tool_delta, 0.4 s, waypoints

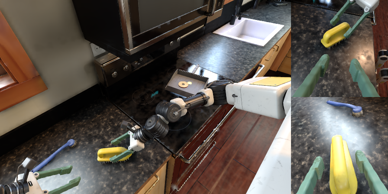R -178 688 378, -79 61 -6, -8 0 100, 70. L -305 605 235, 51 67 54, 72 0 -69, 46. Camera 759, -4 68 73, 100 5 0

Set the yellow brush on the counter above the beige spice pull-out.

R525500462500500500500 L500500500
